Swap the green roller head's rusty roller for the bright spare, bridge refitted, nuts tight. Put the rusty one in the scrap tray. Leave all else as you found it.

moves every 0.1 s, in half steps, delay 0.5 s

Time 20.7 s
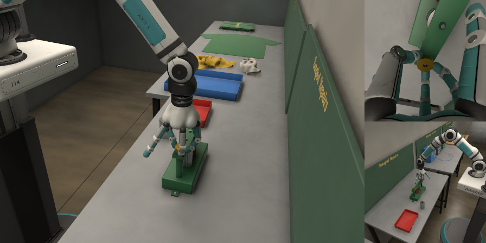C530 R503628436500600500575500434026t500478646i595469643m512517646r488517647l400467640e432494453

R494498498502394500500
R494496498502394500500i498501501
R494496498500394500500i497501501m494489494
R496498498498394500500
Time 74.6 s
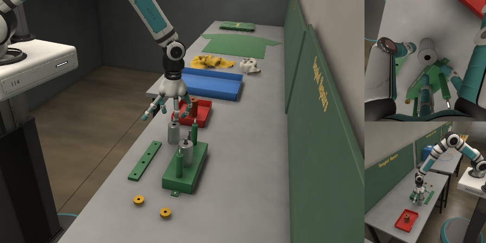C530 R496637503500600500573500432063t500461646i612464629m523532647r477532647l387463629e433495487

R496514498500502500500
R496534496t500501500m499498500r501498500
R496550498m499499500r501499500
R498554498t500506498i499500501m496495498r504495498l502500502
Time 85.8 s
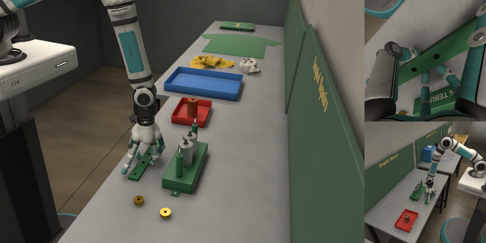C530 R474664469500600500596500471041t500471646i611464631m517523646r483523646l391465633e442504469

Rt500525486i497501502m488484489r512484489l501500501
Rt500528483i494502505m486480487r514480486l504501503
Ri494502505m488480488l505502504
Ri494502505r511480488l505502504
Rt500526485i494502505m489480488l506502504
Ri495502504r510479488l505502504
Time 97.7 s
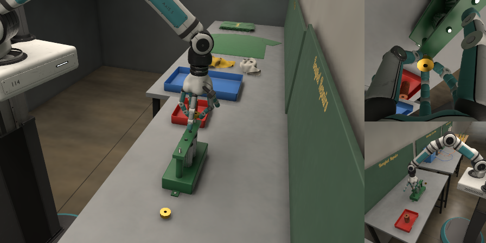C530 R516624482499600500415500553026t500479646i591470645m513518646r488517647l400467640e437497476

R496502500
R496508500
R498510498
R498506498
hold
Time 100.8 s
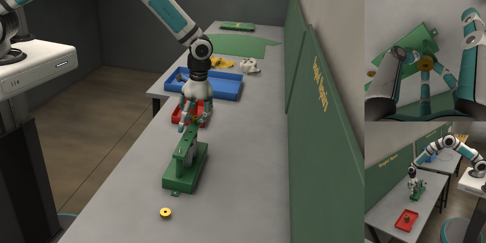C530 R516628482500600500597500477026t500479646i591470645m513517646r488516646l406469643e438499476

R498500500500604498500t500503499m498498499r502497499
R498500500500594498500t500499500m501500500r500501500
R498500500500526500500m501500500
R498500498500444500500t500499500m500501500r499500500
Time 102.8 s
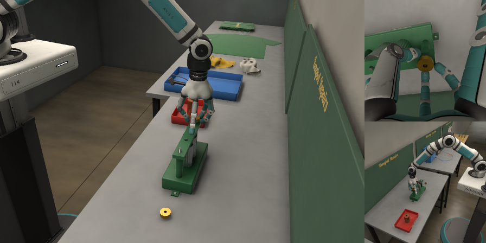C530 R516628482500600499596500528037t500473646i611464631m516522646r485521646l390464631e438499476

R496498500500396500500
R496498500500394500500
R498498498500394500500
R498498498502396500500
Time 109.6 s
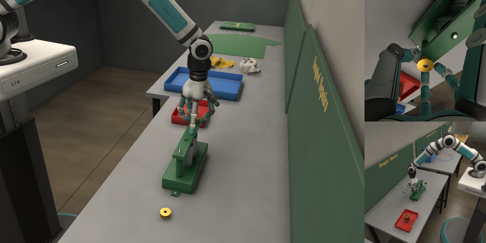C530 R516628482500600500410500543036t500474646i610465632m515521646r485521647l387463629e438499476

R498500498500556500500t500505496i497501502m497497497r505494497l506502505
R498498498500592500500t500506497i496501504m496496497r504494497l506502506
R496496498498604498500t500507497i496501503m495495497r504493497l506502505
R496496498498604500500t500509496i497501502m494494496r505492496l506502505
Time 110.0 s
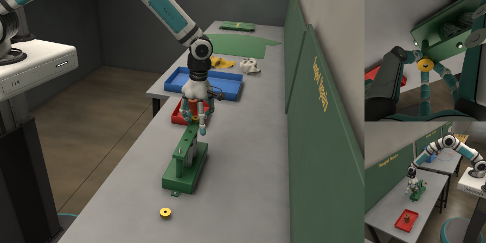C530 R516628482500600500401500514029t500478648i609465633m513518647r486519647l387463629e438499476

R498498498500606500500t500510495i496501502m494493496r506491495l506502505
R498498498500606500500t500511494i495502503m493492495r507491494l506502504
R496496500500606500500i495502503
R496496500500604500500i494502504
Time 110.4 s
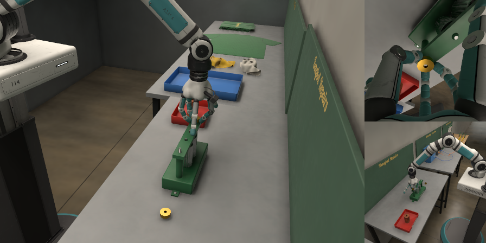C530 R516628482499600500413499550028t500479646i604466637m514518646r487518646l392465634e438500476

R496496498498604500500i494502503r507491495l504502503
R498496498498606500500l506502503
R498496500500606498500
R498496500500606498500i497501501r506491495l502501501
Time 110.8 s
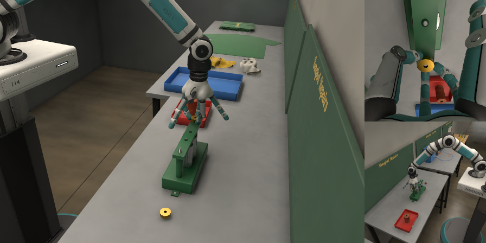C530 R516628482500600500475500597027t500479646i599468640m513518646r487517646l399467639e438500476

R498496500500606500500l503501502
R498496500500604500500l504501502
R498496500500604500500l503501501
R498496500500606500500
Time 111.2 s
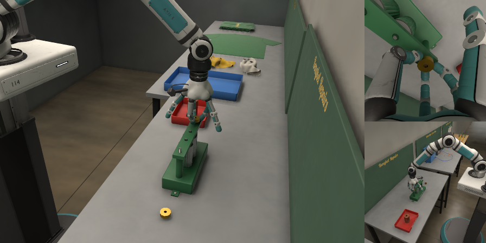C530 R516629482499600499552501586027t500479645i592470644m513517646r487517646l404469642e438500476

R498496498500606500500m493493495l501500500
R498496498500606500500
R498496500500606500500
R498496500500604498500
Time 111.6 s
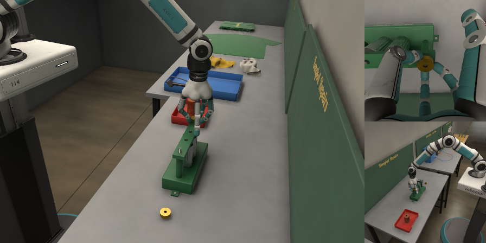C530 R516629482500600500595500532026t500479646i590471645m513517646r487517646l407470644e438500476

R498496498498604498500
R498496498500606500500
R498496500500606500500t500508496m496496497r505495497
R498496498500604500500t500502499m499499499r501499499
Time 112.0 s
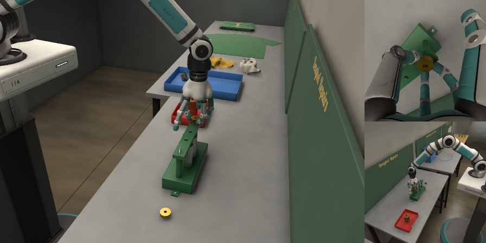C530 R516629482499600500584500446026t500479646i589471645m513517645r487516646l411471645e438500476

R498496498500584500500t500499500m501500500r500501500
R498498498500510498500m500501500
R498498498500434498500t500499500m500501500r500500499
R496498500500400500500m501501500
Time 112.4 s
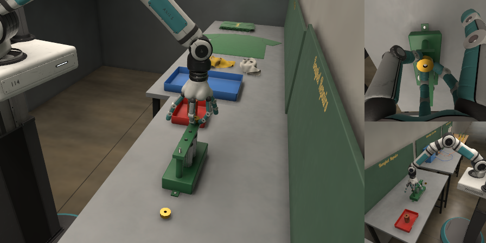C530 R516629482500600500521500402026t500479646i589471645m513517645r487516646l411471645e438500476

R496498500500396500500t500498500m501501500r499501500
R496498500500396500500t500498499m501501500r499502500
R496498498500396500500
R496498500500396500500t500499500i509497495m501501500r499502500l491497495
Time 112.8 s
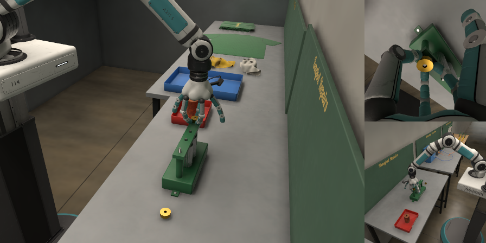C530 R516629482500600500473500404030t500477646i589471645m513518646r485518647l411471645e438500476

R498498500500396500500t500499501i516495491m501502501l487496492
R498498500500396500500i516495490m501502501r500502501l487496492
R496498498500396500500i512496491l488496492
R496498498500396500500i509497493l491497494
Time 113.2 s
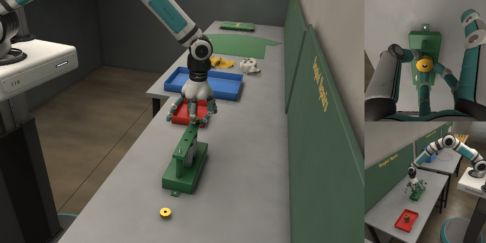C530 R516628482500600500547500412032t500475646i589471645m514519646r485519646l411471645e438500476

R498498498500396500500i507498495l492498494
R498498500500396500500l494498495
R496498500500396500500t500499500
R496496500500396500500i501499498
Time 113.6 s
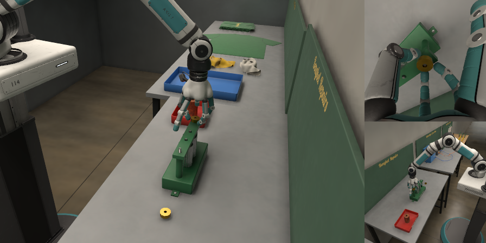C530 R516629482500600500592500462035t500474646i600468639m515520646r484520646l402468640e438500476

R498496498500396500500
R498498498500396500500i503499497
R496498500500396500500i502499498
R496498500500396500500m501501500
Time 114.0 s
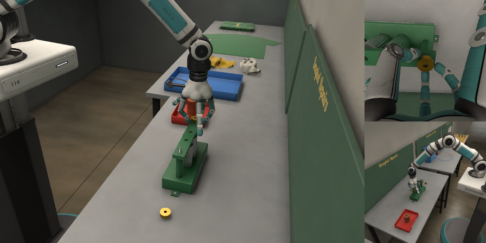C530 R516629482500600500592500539037t500474646i612464630m515521646r484522647l391465632e438500476

R498498500500396500500i504499496
R498498498500396500500
R498498498500396500500
R496496498500396500500t500501500i502499498m499499500r501498500
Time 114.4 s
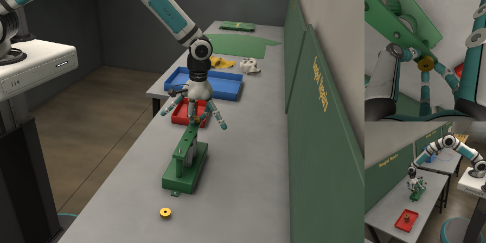C530 R516628482500600500537500593037t500473646i610464632m515521646r484522647l387463629e438500476

R496496500500396500500t500504500m497496500r503495500
R496498500500400500500r501499499
R498498500500436500500t500504500m497496500
R498498498500476500500t500504500m497496500r499502500
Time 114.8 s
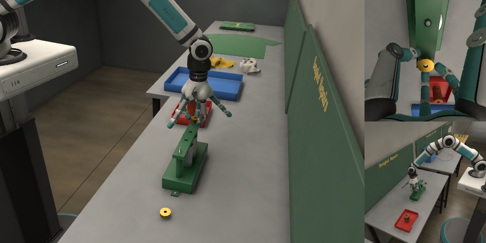C530 R516629482500600500452500588038t500473646i611464631m516522646r484522647l387463629e438500476

Rt500504500m500499500
Rt500502500
R498498500500506500500t500504498i501500499m497495498r503497499
R496498500500540500500t500508495i498501502m494491495r505493496l504501503
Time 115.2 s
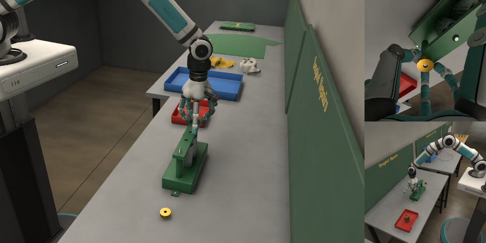C530 R516629482500600499404500528032t500476646i611464631m514519647r486519647l387463629e438500476

R496498500500580500500t500506496i494502505m495493496r504495497l506502505
R496498498500600498500t500505497i493502506r502497498l506502505
R498496498500604498500t500506497i493502505r502497498l506502505
R498496500500604500500t500508496i494502505m494493496r503495498l506502505
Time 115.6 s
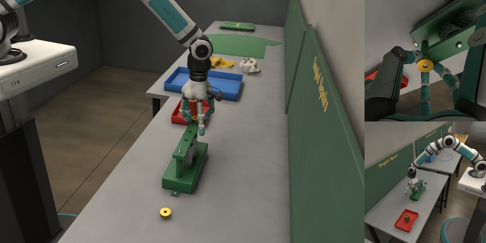C530 R516628482500600499402500518031t500479647i611464631m513519647r485521647l387463629e438500476

R498498500500606500500t500509495i495502504m493492495r504494497l506502505
R498496500500606500500t500511494i495502504m492491494r505493496l506502504
R498496500500604500500i498501501m491490494l506502504
R498496498500604498500
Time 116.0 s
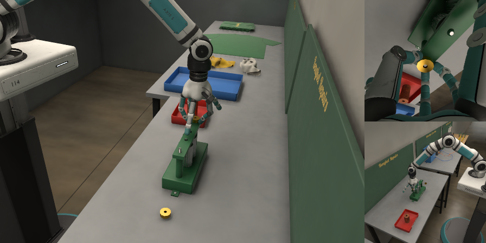C530 R516629482500600499422500563028t500479646i606465635m513517647r487519646l392465633e438500476

R498496498498604498500l505502503
R498496498500604500500
R498496500500604500500
R498496498500606500500l503501501
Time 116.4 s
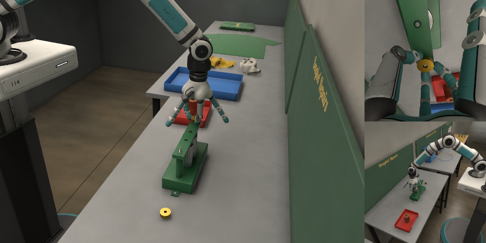C530 R516629482500600500481500598027t500479646i601467639m514517647r487518646l398467638e438500476

R498496498500604500500
R498496498500604500500r505494497l503501501
R498496498498604500500l503501501
R498496498498604500500
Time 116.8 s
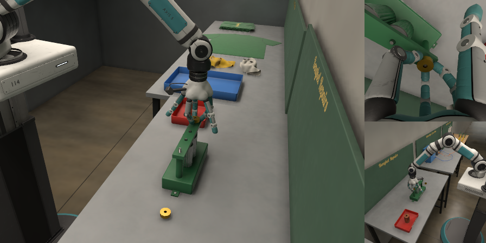C530 R516629482500600500564500577027t500479645i595469643m513517646r487518645l405469643e438500476

R498498498500606500500
R498498498500606500500
R498496498500604500500
R498496498498604500500
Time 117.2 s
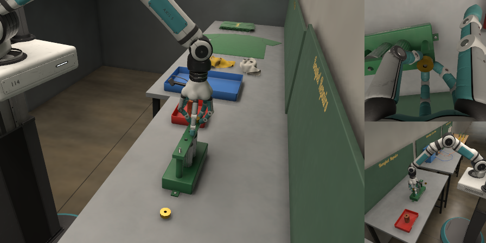C530 R516629482500600500600500509027t500479646i595469643m513517646r487518645l408470644e438500476

R498496498498604500500
R496496498500604498500
R496496498500604498500t501511495m492493495r504496497
R496498498500606500500t501509496m492496496r503497498
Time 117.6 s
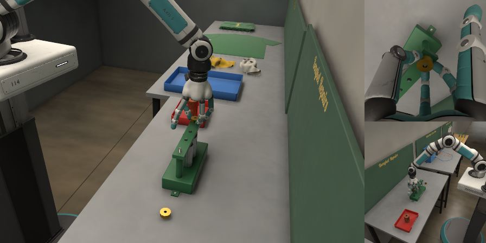C530 R516629482500600500576500435026t500479646i595469643m513516646r487518646l411471645e439500476

R496498500500606500500t501511495m491494495r504496497
R496498500500604500500r505495497
R496498498500604500500t500505498i502499499m496497498r502497499
R496498498500606500500t500499500i501500500m499501500r499498500
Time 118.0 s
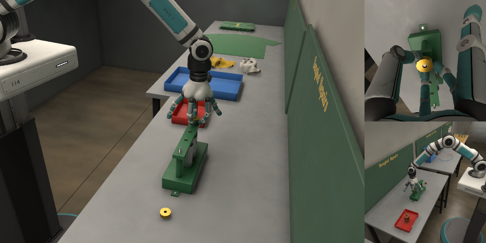C530 R516629482500600500518500402027t500479646i595469643m514515646r487518646l411471645e438500476

Rt500498500r497498500
R494498502500484500500m498503500r497498499
R496498502500430500500t500499500m500502500r497499500
R498498500500412500500t500498500i503499498m501503500r498501500l497499499
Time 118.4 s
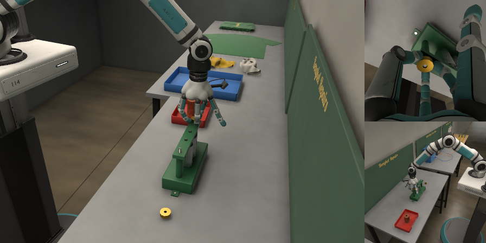C530 R516629482500600500435500424027t500480646i595469643m514515646r488520646l411471645e438500476

R498498500500410500500t500499501i519493485m499501500r502498501l476492484
R496498498500412500500
R496498498500432500500m499500500r503497500
R498498498502466500500t500503499m499498499r502499499l495498495
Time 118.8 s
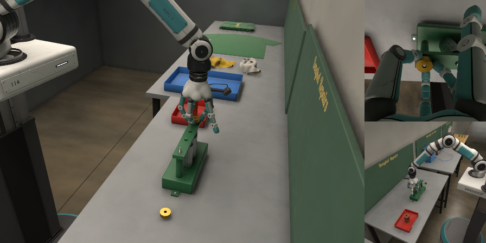C530 R516629481500600500412500453030t500477646i594470644m514516646r486520646l411471645e438500476

Rt500508496i502500498m496495497r504496497l501500501
R498498500500500500500t500512494i497501502m494491495r506493495l506502505
Rt500512494i494502505m494491495r507492495
Rt500507497i495502504m496494497r504495497l506502505
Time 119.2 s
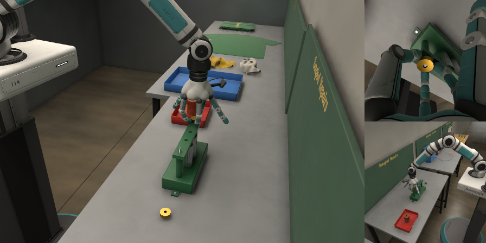C530 R516629482500600499459499409031t500476647i605466636m514519647r486518647l393465634e438500476

Rt500506497i497501503l506502505
Ri498501501l506502505
Rl506502504
Ri498501501l506502504
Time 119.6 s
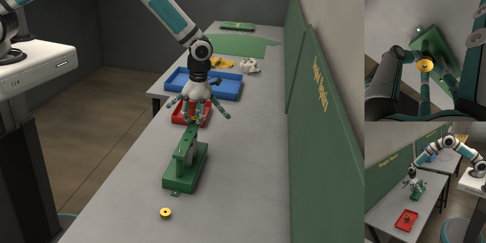C530 R516629482500600500474500404027t500478646i608465634m512518646r487517646l390464631e438500476

Ri495502503
Ri494502504l505502503
hold
R498494498500506500500t500508496i497501502m495493496r505494496
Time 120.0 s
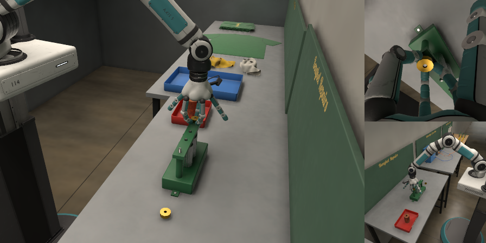C530 R516629482500600500473500404027t500478646i601467639m512518646r487517646l396466637e438500476

R498494498500538500500t500512494i499500500m493490495r507491494l503501501
R498496500500572500500
R498496500500586498500t500514492m491490493r507488493l503501501
R498496498500588498500t500516491i498501501m488490492r506485492l503501501
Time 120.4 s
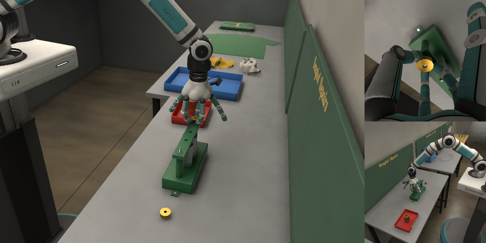C530 R516629482500600500473500404027t500478646i596469642m512518646r487517646l403468641e438500476

R498496498500590500500t500517490i497501502m485489491r505482491
R496496500500584500500t500513493i498501501m490492494r503485493
R494494502500552500500t500504498i501500500m496500499r500494498l499500500
R494492502500520500500t500499500i502499499m500503501r498499500
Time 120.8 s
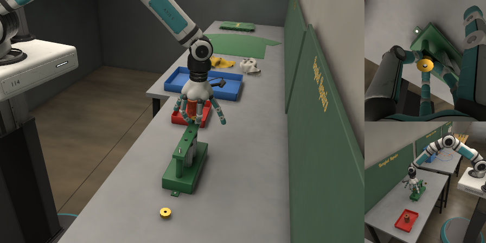C530 R516629482499600500448499415026t500479646i593470643m514516646r490518646l407470644e438500476

R496494502t500499500m499504501r497499500
Rt500499500m499504500r497499500
Rt500499500r498500500
Rt500497500m500504500r497502500
